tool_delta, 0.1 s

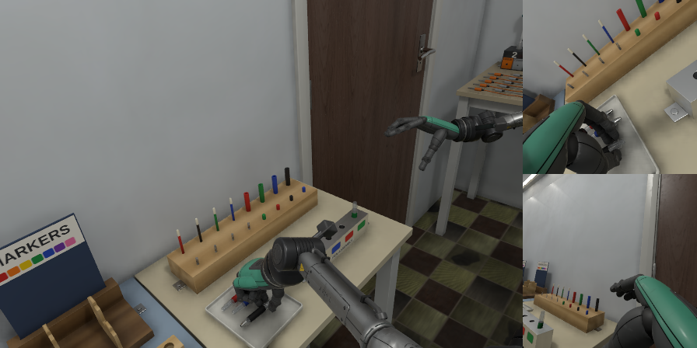R 327 469 855, -78 53 -34, -62 -70 35, 96, tips 15 -12 123, 21 106 124, 4 106 125, -13 107 122, -28 104 102. L -46 591 507, 0 100 -1, 72 -1 -69, 13, tips 15 -33 124, 24 -61 126, 6 -61 125, -10 -40 66, -22 -40 59. Base. Camera 610, -5 51 86, 100 10 0

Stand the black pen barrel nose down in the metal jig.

R500500500t500500500i500500500r500500500 L500501502500500500496t500497501i500504500m500504500r500500500l500500500 B500500500
